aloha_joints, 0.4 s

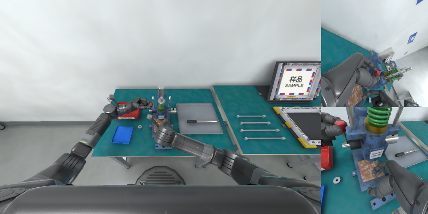R joints 25 16 -67 113 -3 -97 118, 357 9 829, 12 42 -90, 74 -64 -20, 44, tips 15 17 124, 24 76 125, 6 77 126, -10 40 66, -21 39 60. L joints 21 27 -26 79 121 -55 6, 457 63 951, -33 -94 5, -93 33 12, 4, tips 16 -33 124, 17 -60 125, 6 -45 62, -10 -43 56, -22 -42 51. Torso joints 359. Base. Head 0 52. Camera 69 1 1443, 61 0 -79, 0 -100 0
[0.359, 0.465, -0.455, 1.385, 2.106, -0.959, 0.112, 0.05, 0.016, -0.033, 0.124, 0.017, -0.060, 0.125, 0.006, -0.045, 0.062, -0.010, -0.043, 0.056, -0.022, -0.042, 0.051, 0.438, 0.287, -1.170, 1.973, -0.046, -1.696, 2.052, 0.46, 0.015, 0.017, 0.124, 0.024, 0.076, 0.125, 0.006, 0.077, 0.126, -0.010, 0.040, 0.066, -0.021, 0.039, 0.060, 0.359, 0.000, 0.000, 0.000, -0.001, 0.908]

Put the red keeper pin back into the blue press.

[0.348, 0.446, -0.449, 1.343, 2.110, -0.979, 0.068, 0.00, 0.018, -0.048, 0.119, 0.019, -0.045, 0.120, 0.006, -0.045, 0.062, -0.010, -0.043, 0.056, -0.021, -0.041, 0.051, 0.438, 0.287, -1.170, 1.973, -0.046, -1.696, 2.052, 0.46, 0.014, 0.017, 0.124, 0.024, 0.076, 0.125, 0.006, 0.077, 0.125, -0.010, 0.040, 0.066, -0.021, 0.039, 0.060, 0.359, 0.000, 0.000, 0.000, -0.002, 0.908]
